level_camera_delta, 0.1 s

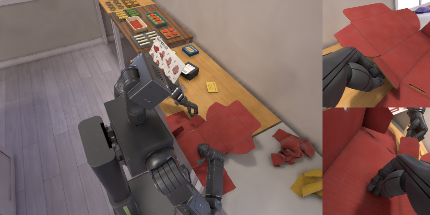R 239 1052 526, -1 100 6, -26 -6 96, 0, tips 12 55 93, 18 34 102, 4 34 99, -11 42 102, -23 43 91. L 224 1009 767, 19 82 -53, -97 23 0, 0, tips 13 -35 104, 18 -43 106, 4 -41 105, -11 -42 102, -24 -44 92. Base. Camera 1884, 1 77 64, 100 -1 0

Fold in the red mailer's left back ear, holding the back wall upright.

R500508499500500500500t495483510i505508503m499511505r500500500l500500500 L486501479503522496501t501495499i500503499m500501500r500499500l500500500 B500500500
